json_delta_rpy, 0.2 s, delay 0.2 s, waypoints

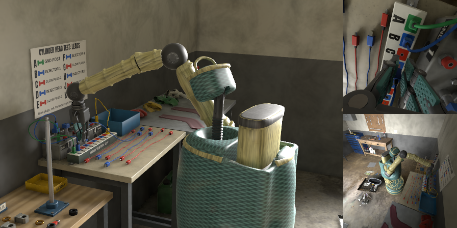R 734 56 897, 4 -18 -98, 98 21 0, 15. Base. Camera -654 1433 1561, 52 -81 -27, -84 -55 2

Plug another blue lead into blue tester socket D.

{"arm": {"position": {"x": 0.6, "y": -6.2, "z": -10.0}, "rotation": {"roll": 0.0, "pitch": 0.2, "yaw": 0.0}, "grip": 0.00}, "base": {"forward": 0.0, "left": 0.1, "turn_left": 0.0}}
